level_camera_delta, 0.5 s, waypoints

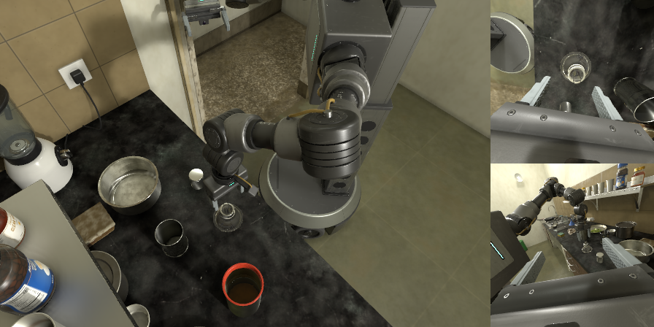R -118 624 911, 26 7 -96, -96 -3 -26, 110. L -55 833 433, 0 100 0, -78 0 -63, 80. Camera 967, -1 84 55, 100 1 0

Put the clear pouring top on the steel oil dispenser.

R500500500 L496540493500500500486
